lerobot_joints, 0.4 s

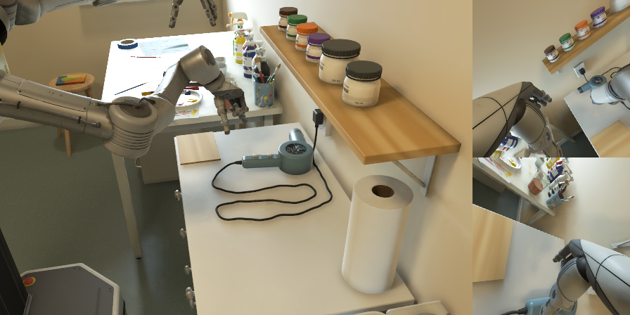R joints 65 20 -68 83 38 -71 20, 723 45 921, 19 -35 -92, 64 75 -16, 72, tips 9 -10 133, 16 110 135, 7 47 80, -11 43 71. L joints 65 62 -41 124 62 -96 66, 635 229 1183, 0 0 -100, -100 0 0, 104, tips 9 10 133, 25 -112 135, 7 -113 135, -11 -113 131. Torso joints 763. Camera 532 -1104 1553, 14 83 -54, 98 -18 -3
{"right_j1.pos": 65.4, "right_j2.pos": 19.5, "right_j3.pos": -67.9, "right_j4.pos": 83.5, "right_j5.pos": 37.9, "right_j6.pos": -70.6, "right_j7.pos": 19.6, "right_grip.pos": 70, "right_thumb_x.pos": 8.8, "right_thumb_y.pos": -9.9, "right_thumb_z.pos": 133.1, "right_index_x.pos": 16.1, "right_index_y.pos": 110.3, "right_index_z.pos": 134.8, "right_middle_x.pos": 6.9, "right_middle_y.pos": 46.9, "right_middle_z.pos": 80.3, "right_ring_x.pos": -10.8, "right_ring_y.pos": 43.3, "right_ring_z.pos": 71.1, "left_j1.pos": 65.1, "left_j2.pos": 62.0, "left_j3.pos": -40.8, "left_j4.pos": 123.8, "left_j5.pos": 61.7, "left_j6.pos": -95.9, "left_j7.pos": 66.5, "left_grip.pos": 100, "left_thumb_x.pos": 8.8, "left_thumb_y.pos": 9.9, "left_thumb_z.pos": 133.1, "left_index_x.pos": 24.9, "left_index_y.pos": -112.5, "left_index_z.pos": 134.8, "left_middle_x.pos": 6.5, "left_middle_y.pos": -112.6, "left_middle_z.pos": 135.3, "left_ring_x.pos": -11.4, "left_ring_y.pos": -113.2, "left_ring_z.pos": 131.3, "t1.pos": 763.1}

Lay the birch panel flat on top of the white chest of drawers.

{"right_j1.pos": 61.0, "right_j2.pos": 15.4, "right_j3.pos": -65.3, "right_j4.pos": 87.1, "right_j5.pos": 29.0, "right_j6.pos": -78.3, "right_j7.pos": 38.9, "right_grip.pos": 70, "right_thumb_x.pos": 8.3, "right_thumb_y.pos": -10.0, "right_thumb_z.pos": 133.1, "right_index_x.pos": 16.1, "right_index_y.pos": 112.4, "right_index_z.pos": 134.6, "right_middle_x.pos": 6.9, "right_middle_y.pos": 46.9, "right_middle_z.pos": 80.4, "right_ring_x.pos": -10.8, "right_ring_y.pos": 43.3, "right_ring_z.pos": 71.2, "left_j1.pos": 65.2, "left_j2.pos": 62.0, "left_j3.pos": -40.8, "left_j4.pos": 123.8, "left_j5.pos": 61.7, "left_j6.pos": -95.9, "left_j7.pos": 66.5, "left_grip.pos": 100, "left_thumb_x.pos": 8.8, "left_thumb_y.pos": 9.9, "left_thumb_z.pos": 133.1, "left_index_x.pos": 24.9, "left_index_y.pos": -112.5, "left_index_z.pos": 134.8, "left_middle_x.pos": 6.5, "left_middle_y.pos": -112.6, "left_middle_z.pos": 135.3, "left_ring_x.pos": -11.4, "left_ring_y.pos": -113.2, "left_ring_z.pos": 131.3, "t1.pos": 763.1}
